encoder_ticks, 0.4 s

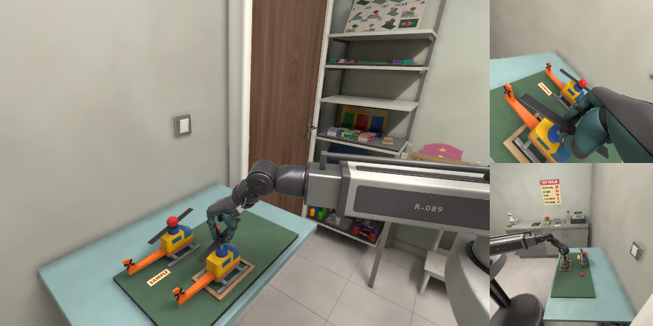R joints -12 89 47 -9 -53 17, 677 128 160, 0 2 -100, 100 -2 0, 21, tips 16 26 122, 24 61 123, 6 63 123, -8 28 65, -17 30 57. Torso joints 710. Base. Camera 351 610 613, 43 -82 -37, -88 -47 2
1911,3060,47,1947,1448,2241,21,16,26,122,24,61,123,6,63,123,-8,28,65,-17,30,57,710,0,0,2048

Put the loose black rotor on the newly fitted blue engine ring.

1911,3048,48,1945,1460,2243,6,18,47,115,22,51,121,6,54,119,-8,29,63,-16,31,58,710,0,0,2048
